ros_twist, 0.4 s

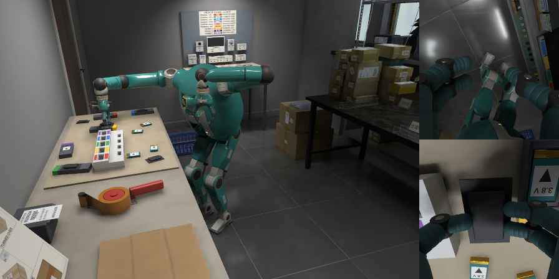R 586 -266 69, 1 0 -100, -59 -81 -1, 30, tips 0 -25 129, 12 22 130, -12 22 130. L 361 301 138, 0 0 -100, 51 -86 0, 38, tips 0 28 145, 12 -27 146, -12 -27 146. Base. Camera 1426 1285 637, -69 -62 -38, -66 75 -3

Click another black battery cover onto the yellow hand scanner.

right_twist: {linear: {x: -0.003, y: -0.069, z: -0.028}, angular: {x: 0.00, y: 0.00, z: -0.05}}
right_gripper: {position: 0.015}
right_thumb: {thumb_x: 0.000, thumb_y: 0.000, thumb_z: 0.000}
right_index: {index_x: 0.000, index_y: 0.000, index_z: 0.000}
right_middle: {middle_x: 0.000, middle_y: 0.000, middle_z: 0.000}
left_twist: {linear: {x: 0.000, y: 0.000, z: 0.000}, angular: {x: 0.00, y: 0.00, z: 0.00}}
left_gripper: {position: 0.038}
left_thumb: {thumb_x: 0.000, thumb_y: 0.000, thumb_z: 0.000}
left_index: {index_x: 0.000, index_y: 0.000, index_z: 0.000}
left_middle: {middle_x: 0.000, middle_y: 0.000, middle_z: 0.000}
cmd_vel: {linear: {x: 0.000, y: 0.000}, angular: {z: 0.000}}
